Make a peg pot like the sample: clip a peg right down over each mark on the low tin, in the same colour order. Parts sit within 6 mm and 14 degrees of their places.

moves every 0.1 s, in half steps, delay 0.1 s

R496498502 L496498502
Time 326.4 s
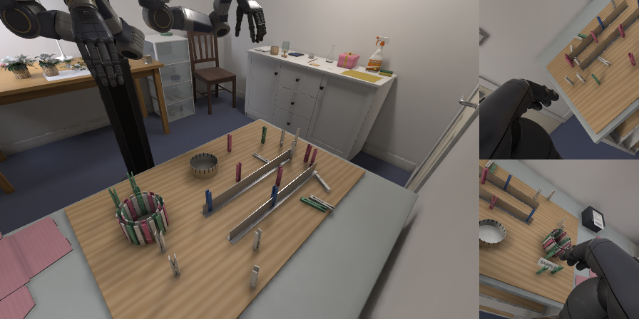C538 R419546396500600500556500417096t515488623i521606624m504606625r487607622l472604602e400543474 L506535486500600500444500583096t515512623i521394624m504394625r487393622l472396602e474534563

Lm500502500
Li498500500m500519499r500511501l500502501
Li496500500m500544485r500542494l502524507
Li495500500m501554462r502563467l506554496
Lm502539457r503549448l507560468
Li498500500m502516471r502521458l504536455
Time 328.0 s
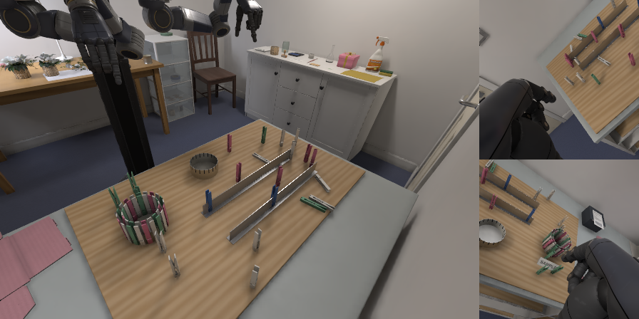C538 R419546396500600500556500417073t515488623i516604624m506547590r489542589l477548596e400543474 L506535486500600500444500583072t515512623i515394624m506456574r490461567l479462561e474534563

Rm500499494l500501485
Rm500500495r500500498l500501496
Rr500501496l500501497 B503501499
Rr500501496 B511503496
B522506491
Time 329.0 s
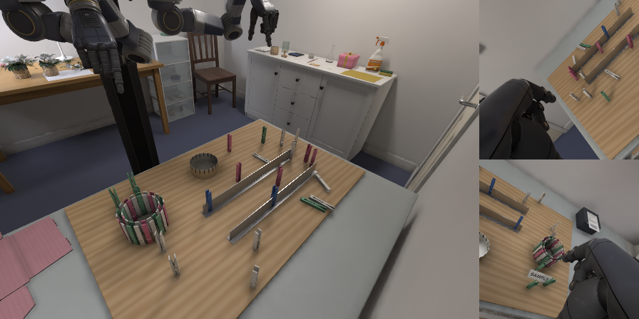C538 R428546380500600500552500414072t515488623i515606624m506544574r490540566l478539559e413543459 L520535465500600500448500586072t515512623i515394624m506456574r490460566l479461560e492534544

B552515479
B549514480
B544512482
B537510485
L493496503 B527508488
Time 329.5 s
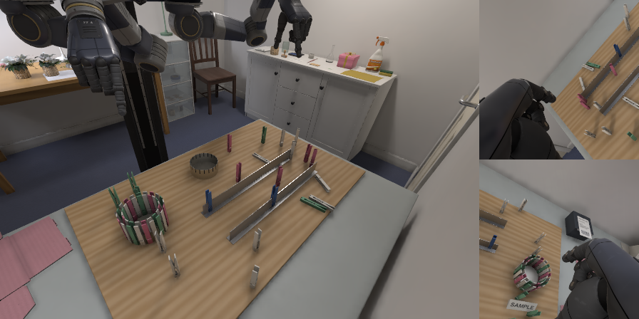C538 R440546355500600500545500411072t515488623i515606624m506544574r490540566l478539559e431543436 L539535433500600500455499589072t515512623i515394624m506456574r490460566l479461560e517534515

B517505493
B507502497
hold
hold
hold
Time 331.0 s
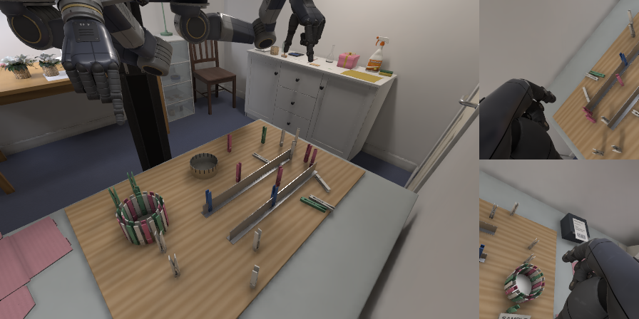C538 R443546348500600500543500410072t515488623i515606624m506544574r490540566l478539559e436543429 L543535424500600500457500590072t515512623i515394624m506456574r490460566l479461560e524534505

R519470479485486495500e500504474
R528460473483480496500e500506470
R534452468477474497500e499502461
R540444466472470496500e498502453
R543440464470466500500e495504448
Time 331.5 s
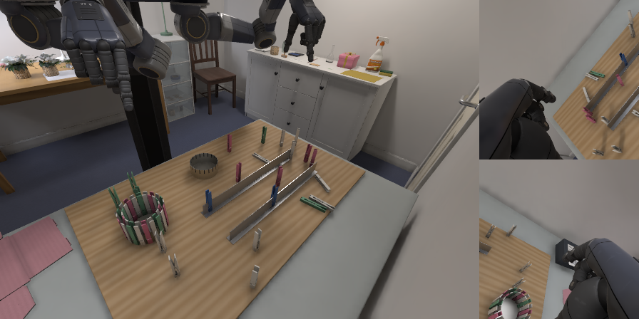C538 R450537341503599485557486419072t515488623i515606624m506544574r490540566l478539559e436543422 L543535424500600500457500590072t515512623i515394624m506456574r490460566l479461560e523534505

R548436464466462501500e491504439
R549436466464458502500e487504434
R549440468464456507500e483504429
R551446472461454510500e477504425
R550458474462454512500e470508424
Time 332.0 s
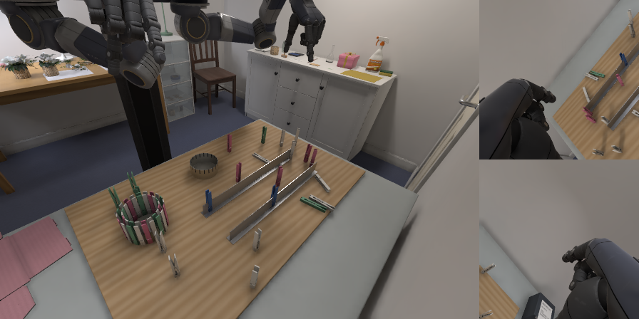C538 R465520330510590457583469453072t515488623i515606624m506544574r490540566l478539559e433544404 L543535424500600500457500590072t515512623i515394624m506456574r490460566l479461560e523534505

R548470475464452513500e465504423
R544486475468452516500e462502425
R537500474471454519500e455502426
R533516475476456519500e446504425
R536536483482460519500e443508433
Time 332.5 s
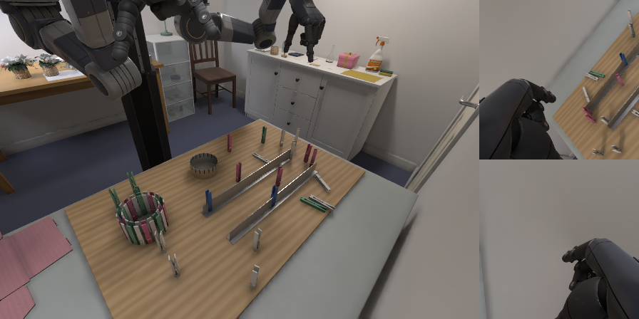C538 R479513322520575437597477504072t515488623i515606624m506544574r490540566l478539559e423544383 L543535424500600500457500590072t515512623i515394624m506456574r490460566l479461560e523534505

R535558490490464517500e445510443
R528576488497468519500e441510447
R515588483503474518500e440506450
R499596477509480516500e440506456
R486598471513484514500e442504461
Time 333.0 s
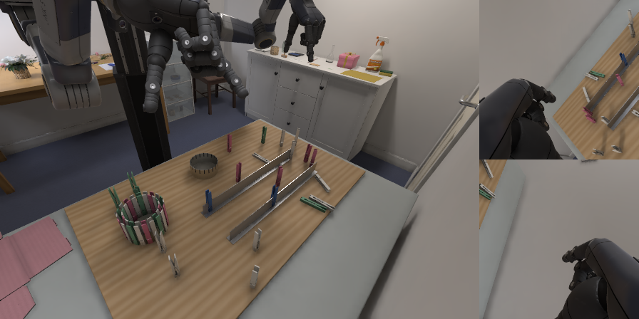C538 R487530317526575439593496536072t515488623i515606624m506544574r490540566l478539559e408546367 L543535424500600500457500590072t515512623i515394624m506456574r490460566l479461560e523534505

R476596469514490512500e447504466
R467590468515494509500e449504472
R463580468517496508500e456500479
R462570471516500506500e462496481
R461560475513502505500e465498484
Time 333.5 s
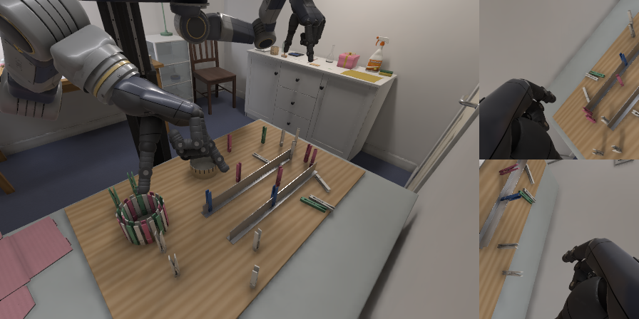C538 R480558308522586453590501544072t515488623i515606624m506544574r490540566l478539559e391547358 L543535424500600500457500590072t515512623i515394624m506456574r490460566l479461560e523534505

R464550476510502504500e470500491
R471538482509502501500e479500492
R477524488506502499500e484498494
R484512494503502501500
R493504499
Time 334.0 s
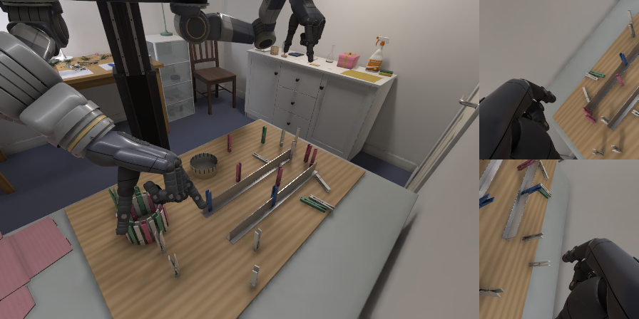C538 R473569303519590460591500542072t515488623i515606624m506544574r490540566l478539559e385547356 L543535424500600500457500590072t515512623i515394624m506456574r490460566l479461560e523534505

hold
hold
R496498502
hold
hold
R494496502
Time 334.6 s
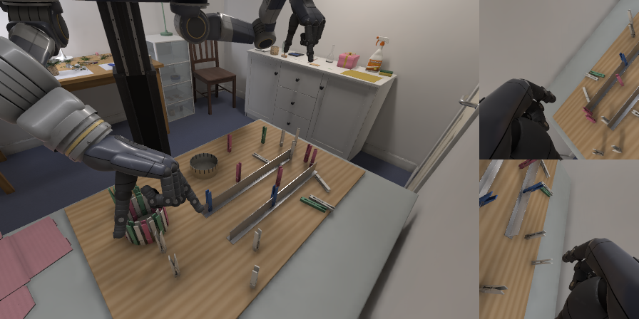C538 R472570303518590460591500541072t515488623i515606624m506544574r490540566l478539559e385547356 L543535424500600500457500590072t515512623i515394624m506456574r490460566l479461560e523534505

hold
R494498502
hold
hold
hold
R496500502t500506502i500494502 L496506502t500494502i500506502
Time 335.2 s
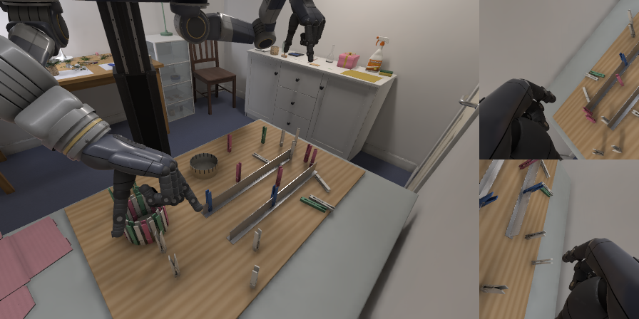C538 R472570303518590460591500541072t515488623i515606624m506544574r490540566l478539559e384548356 L543535424500600500457500590072t515512623i515394624m506456574r490460566l479461560e523534505

R498504501503500501500t500512502i500489502 L496516502500502500500t500488502i500511502
R498508501t500511501i500488501 L497526499500504500500t500489501i500512501
R499510503503502501500t500511500i500489500 L497536499500506500500t500489500i500511500
R498512501503502501500t500509499i500490499 L498544501500506500500t500491499i500510499
R496514502503502501500t500510500i500489500 L496546502499506498500t500490500i500511500
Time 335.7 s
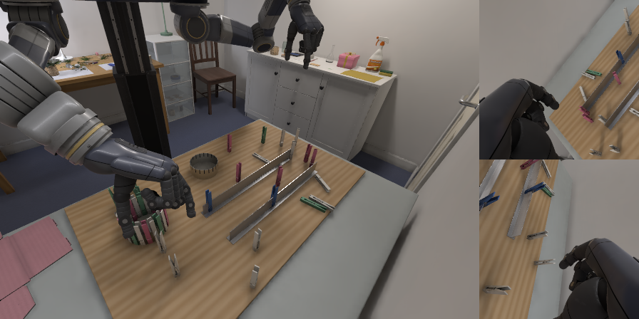C538 R472572303517591461591500541051t515501625i515591626m506544574r490540566l478539559e385548356 L543541424499600500460499592052t515499625i515409626m506456574r490460566l479461560e522539506

R496514502504502500500t500511500i500488500 L496546500499506498500t500489500i500512500e487532505
R496514500t500511500i500488500 L496546500500508500500t500489500i500512500e487530505
R498512501503500501500t500510500i500488500 L497546499500508500500t500490500i500512500
R498514501503502503500t500509500i500495500 L497546499500506500500t500491500i500505500
R498514501503502503500t500509500i500495500 L497546499500506500500t500491500i500505500
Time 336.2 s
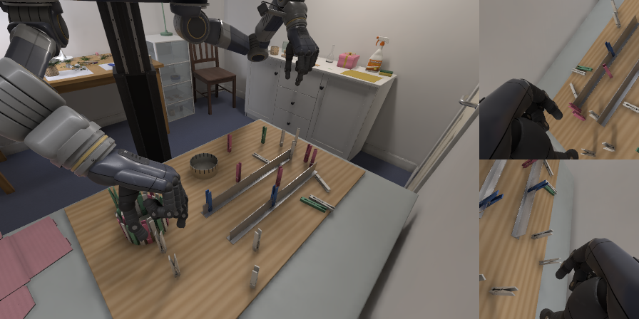C538 R472576303515592464592500540023t515519625i515571626m506543574r490540566l478539559e386548356 L543555423500600500467500594024t515481625i515429626m506456574r490460566l479461560e518551507

R498514501504502500500t500502499i500494499 L498548501500506500500t500498499i500506499r500500499
R498512501504502500500t500502500i500497500 L498546501499506498500t500499500i500503500
R496512502t500504499i500497499 L497546499499506498500t500496499i500503499e482528503
R496514502503500501500t501511498i501492498m500500498r500501498l501500498 L496546500500508500500t501489498i501508498m500500497r500499498l500500498
R496514502503500501500t500502500i500498500m501500500r500501500l501500500 L496546502500508500500t500499500i500501500m500501500r500500501l501500500
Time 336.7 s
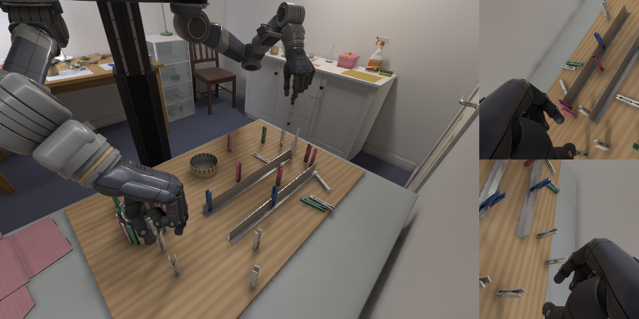C538 R472580303514593467592500538015t515525624i516567625m506543574r490540566l478539559e387549357 L543568423500600500472500596016t515475624i516433625m506456574r490460566l479461560e513559508

R498512501503502501500t500505499i500494499m500500499r500500499l500500499 L498546501500506500500t500496499i500505499m500500499r500500499l500500499
R498514501505502502500t499496501i499505501m500500501r500500501l500500501 L498546501500506500500t499504501i499495501m500500502r500500501l500500501
R498514501 L497544499500506500500
R498510501503500501500r500500501 L497538499499504498500m500500501
R497508499 L498528501499504498500e490510502
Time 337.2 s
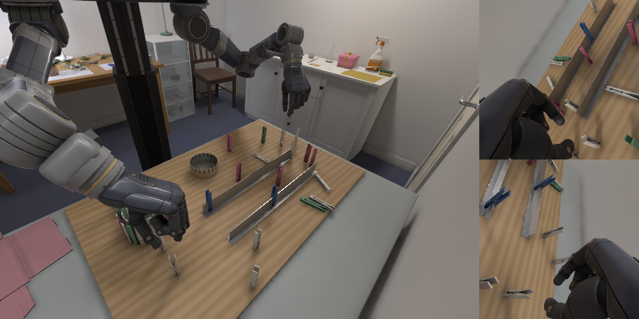C538 R472584303512595470593500538011t515528624i515565625m506543574r490541566l479539559e389548357 L543581422500600500478500598012t515472624i515435625m506457574r490460566l479461559e508567508

R496504502502502499500t500499500 L496518502
L496508502
R496500502
hold
hold
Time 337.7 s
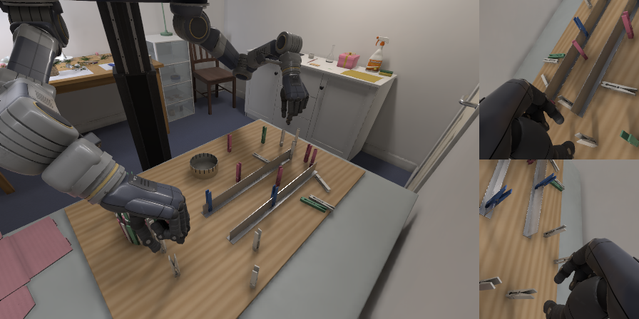C538 R472586302512595472593500537013t515527624i515567625m506543574r490540566l479539559e390548358 L543586422500600500480500598014t515474624i515433625m506457574r490460566l479461560e506569508

hold
hold
L496498502
R496498502
L496498502
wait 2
L496516502500508500500
L498536501500516500500
L498544501500512500500
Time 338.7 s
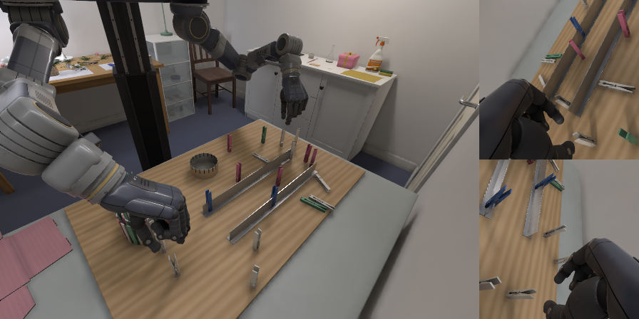C538 R472586302512595472593500537013t515527624i515567625m506543574r490540566l479539559e390548358 L543588422500600500484500599014t515474624i515433625m506457574r490460566l479461560e505570508

L498542501t500496500i500503500
L496532502t500495500i500504500
L496518502t500495500
L496508502t500496500i500504500
Lt500496500i500504500
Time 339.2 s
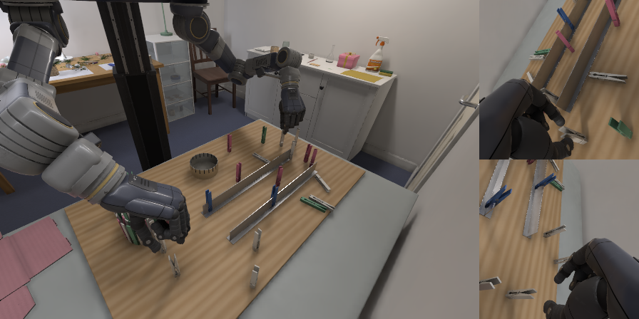C538 R472586302512595472593500537013t515527624i515567625m506543574r490540566l479539559e390548358 L543597422500600500487500599007t515469624i515437625m506457574r490460566l479461560e501574507

L498498501t500496500i500504500
Lt500496500i501504500
Lt500498500i500503500
L496496502t501494498i501506498m500500499r500500499l500500499
L496486502t501488495i502512495m500500497r500500497l500500497
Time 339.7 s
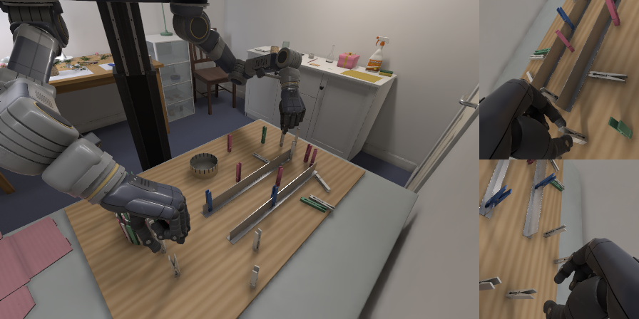C538 R472586302512595472593500537013t515527624i515567625m506543574r490540566l479539559e390548358 L543597422500600500487500599002t515465625i516441626m506457574r490460566l479461560e501575507

L498470501t502483493i503517493l501500497
L498450501500502500500i502515494m500500497r500500497e527470502
L496436500500506500500t501486495m500500497r500500497l501499498e534462503
L482432494498512501500i502512495m500500497l501499498e534464499
L466436486498516501500t501488496m500500497r500500497l500500498
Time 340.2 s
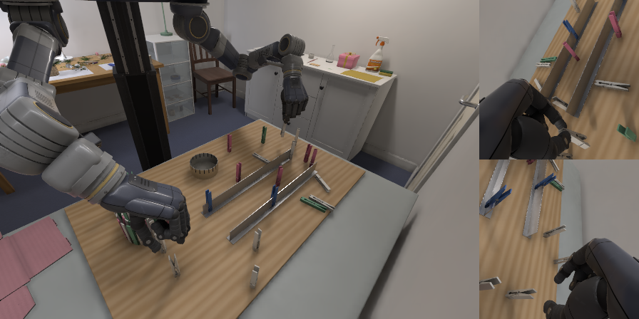C538 R472586303512595472593500537013t515527624i515567625m506543574r490540566l479539559e390548358 L541584422500600500492500600000t516461623i516445624m506456569r490460561l479460555e508567508

L447448477497516499500t501488496i502513495m500500497l500500498
L430464469497518499500m500500497r500499497l500500498
L418482465498518501500e515496483
L412494461498518501500t501487495m500500497r500499498l500499498
L412500461498518501500
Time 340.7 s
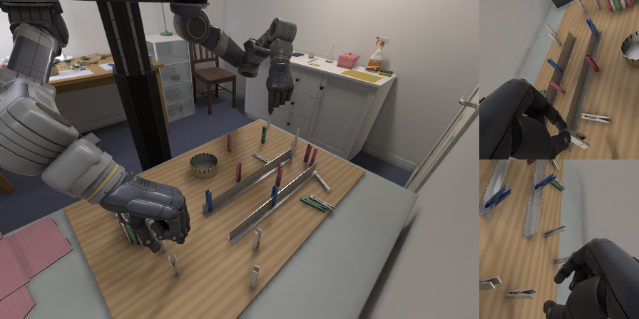C538 R472586302512595472593500537013t515527624i515567625m506543574r490540566l479539559e390548358 L525576414500600498507502600000t515461623i516445624m507456566r490459558l479460553e511565505

L411500459498520501500
L409498460498520501500t502487495m500499499r499499499l500499499e519500464
L409498460498518501500e522496460
L412498461498518501500e524498453
L412500461498518501500e522498445
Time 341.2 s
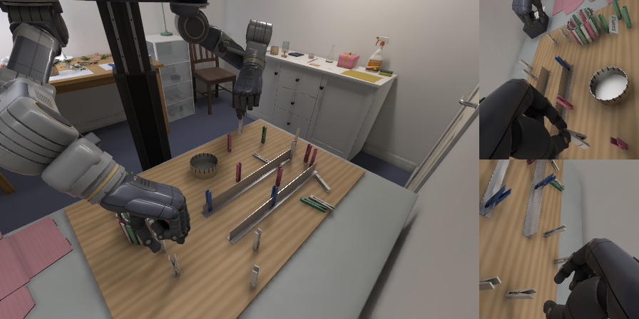C538 R472586302512595472593500537013t515527624i515567625m506543574r490540566l479539559e390548358 L499576402499600497527503596000t516460623i516445624m507455563r490458556l478458551e517566493

L415498464498518501500e521496443
L425498467498516501500e520496444
L442498475498512501500
L461498484498508501500
L480498493
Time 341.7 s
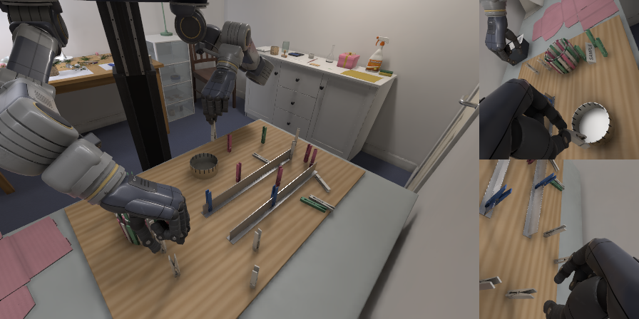C538 R472586302512595472593500537013t515527624i515567625m506543574r490540566l479539559e390548358 L482576394498600496539504592000t516460623i516445624m507455563r490458556l478458551e521565481

L491500499
hold
hold
hold
hold
L503502501496502502500
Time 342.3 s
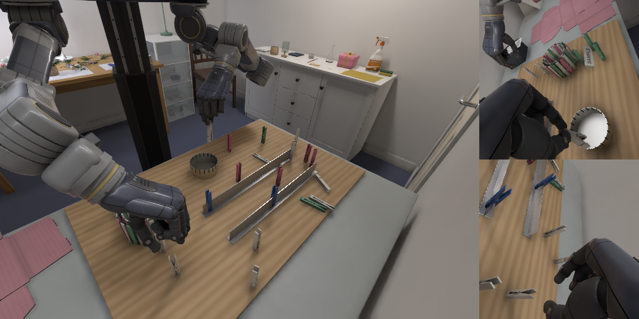C538 R472586302512595472593500537013t515527624i515567625m506543574r490540566l479539559e390548358 L480576393498600496539505592000t516460623i516445624m507455563r490458556l478458551e521565479

R496500502 L503510501494502501500
R496516502498504501500 L501532502
R498536501498508501500 L498550501498500501500
R498544501 L498556501t502488496r500499500
R497542503t500504500i500497500 L498552501e474526522
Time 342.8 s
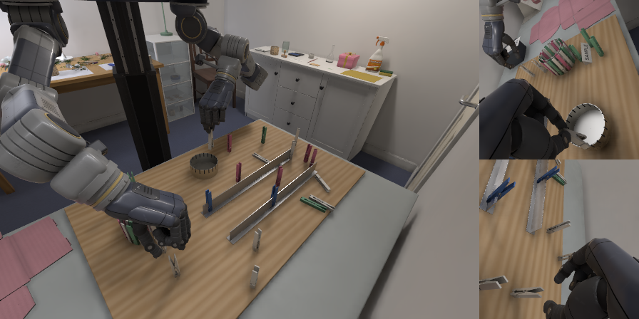C538 R472591302510595471594500533013t515527624i515567625m506543574r490540566l479539559e389551358 L481584393497600493540508591000t516460623i516445624m507455563r490458556l478458551e516571484

R497530503i500496500 L498548501e477520518
R497520503t500504500i500496500 L498544501e478518516
Rt500504500i500496500 L498532501
Ri500496500 L499520503t501491497i502509497
Rt500503500i500496500 L499510503t500497499i500503499
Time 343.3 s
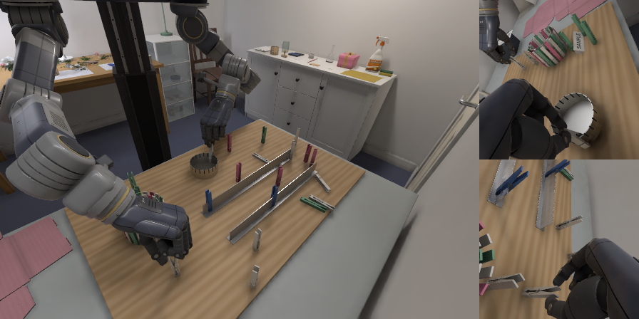C538 R472598302510595471594500534004t515533624i516561625m506543574r490540566l479539559e389554360 L481597393497600493540508591000t516461623i516445624m507455563r490457556l478458551e509577490

R498498501t500504500i501496500 L496504502t500501500i500499500
Ri501495500 Lt500501500i500499500
R498496501t500502499i500497499 L498502501t501501499i500499499
R497486503t501508497i501491496m500500498r500500498l500500498 Lt501502499i500499499
R497470503t501515495i502486494m500500497r500500497 L498496501t500508500i499493500m500502503r500501502l500502504
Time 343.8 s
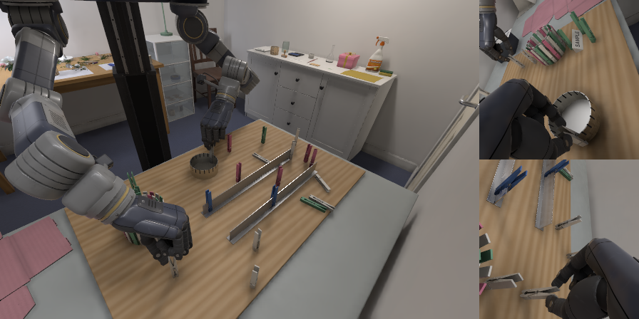C538 R472597302510595471594500533002t515534624i516558626m506543574r490540566l479539559e390553360 L481597393497600493540508591002t516465624i516440625m507455563r490457556l478458551e509577490

R496450502500504500500t502516494i503486494m500500497l501500497 L496482502t499510501i499491501m500503505r500502506l500501503
R498436505500506500500m500500497r500500497 L498466501t499507501i499494501m500501507r500501504l501502505
R501432517500510500500t502513495i502487495m500500497r500500497l501501498 L509454490500502500500l501500503
R504436535501514497500m500500497r500500497l500500498e479500492 L522450475502506499500i500501500m500500503r500500502l500500503
R507452558501516497500m500500497r500500497l500500498 L537456458504510498500i500501500m500500502l500500502
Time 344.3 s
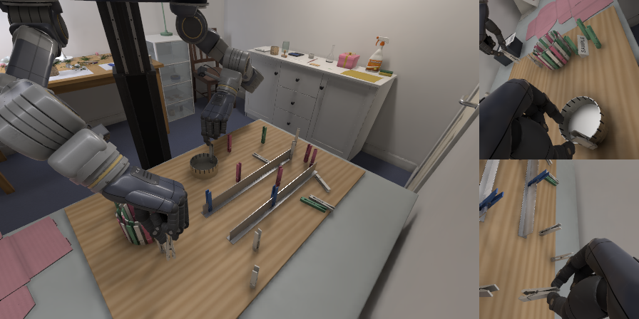C538 R473582305509595470596500528000t515538623i516556624m507544569r490540561l479540555e388551358 L482590391497600493541508591015t515474624i515432626m507457570r490459561l478460556e513575487

R510468576501516497500 L550462444501512497500m500500502r500500502
R513482588501516497500m500500497r500501497l500501498 L557468435501514497500m500500502r500500502l501500501
R515494596501518497500 L562472430504516498500r500500502l501500501e535448429
R514500600501518497500m500500497l500501498 L563476428504518498500m499499502r500500502e527446426
R514498600501518497500m500501498r499501499 L565476427501516497500l500501501e518450425
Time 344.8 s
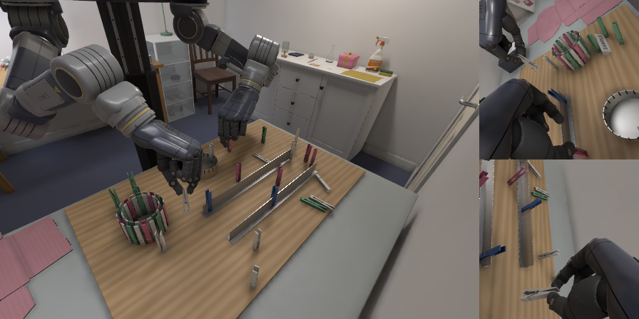C538 R477577327506595469599497512000t515538623i516556624m507544565r491541558l479540552e382559359 L498580374498600497553504584014t515474624i515432626m507458573r490459564l479460559e524562469

R515498598501518497500 L565476427501516497500r500501501e510452422
R515500598502516499500 L564476430501516497500r500501501e504450418
R515498598502516499500m500500499r500501499l500501499 L559476434501514497500e498448418
R514498599499518498500 L553480441503512497500
R514500599499518498500 L541484454501510497500
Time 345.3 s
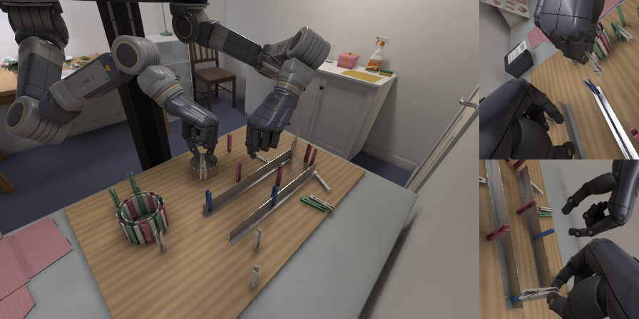C538 R482576357502595468600495494000t515538623i516556624m507545563r490542556l478542551e387566365 L517574353499600500567501574015t515474624i515432626m506457574r490460566l478461559e526545443

R515498598501516497500 L526488469499506498500
R513498592501516497500 L513494486
R511500582499516498500
R508500564500512500500e535492516
R505498543500506500500
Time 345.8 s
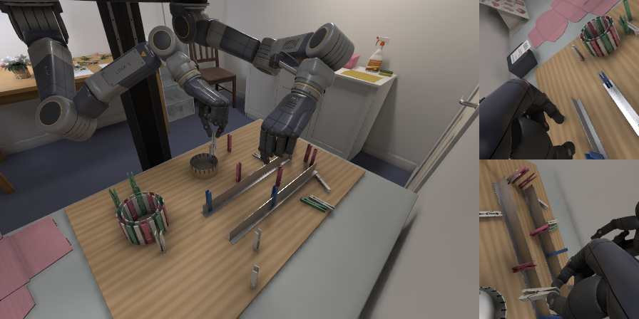C538 R485577378500595468598494480000t515538623i516556624m507545562r490542556l478542551e396567371 L521572349499600500569501573015t515474624i515432626m506457574r490460566l478461559e524541437

R500498522
hold
hold
hold
hold
R498498501499502498500
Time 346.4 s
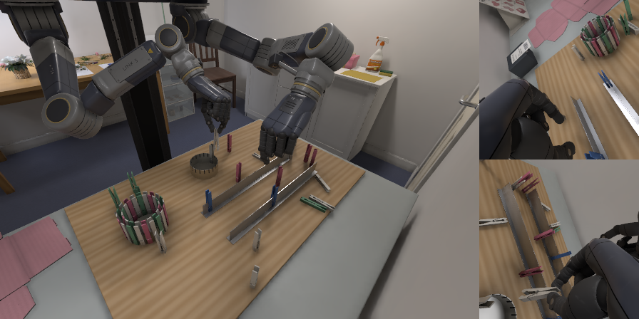C538 R486577382499595468597494479000t515538623i516556624m507545562r490542556l478542551e400566372 L521572349500600500569501573015t515474624i515432626m506457574r490460566l478461559e524541437

R497500499 L494502492498500496500
R499506498499502498500 L488512472495502493500
R499522498499502498500 L479522446491502489500
R497544499 L474532422484502483500
R496554500 L471538410481502480500
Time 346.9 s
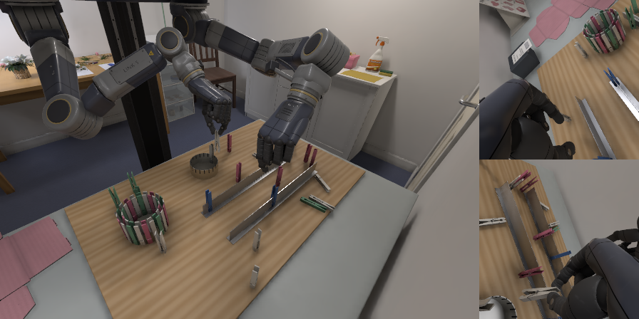C538 R487579382500595468597492477000t515538623i516556624m507545562r490542556l478542551e399567373 L519575342504600496569500572015t515474624i515432626m506457574r490460566l478461559e522542433

R496554502 L468540409481500480500e464504446
R499550503 L473534420483500481500
R499548503 L479526440485502485500
R498538501 L486516462490502491500
R496526502 L494504485494500496500
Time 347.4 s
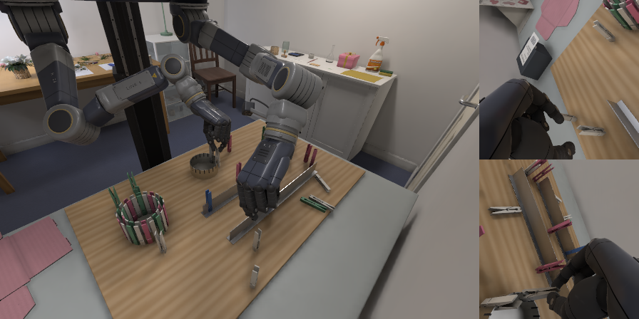C538 R486594382500595468597492477000t515538623i516556624m507545562r490542556l478542551e394575376 L513585319521596481570499571015t515474624i515432626m506457574r490460566l478461559e513544421

R496514502t501506499i501493498 L497498499
R498506501t500501500i500499500
R498504501t500499500i500501500
Rt501499499i500502499
Rt501498499i500502499
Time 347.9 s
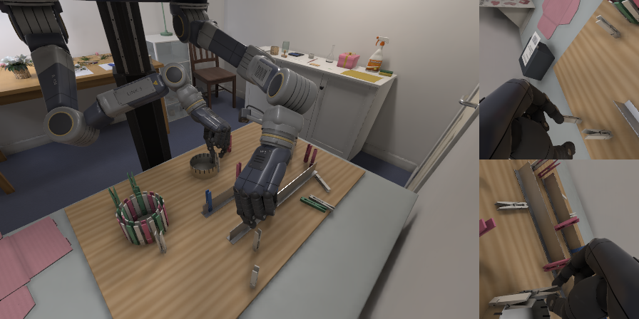C538 R486598382500595467597492477002t515535624i516558625m507545562r490542556l478542551e392577377 L513586317522595478570500571015t515474624i515432626m506457574r490460566l478461559e512544420

Rt500494500i499506500m500500502r500499502l500499501
R497490503t500493501i499507501m500499507r500497503l501498505
R497474503m500499505r500499506l500499504e509484490
R490460498500498500500t500497501m500498505r500499504l501498504
R476454489503494501500i500501500m500498504l500499504
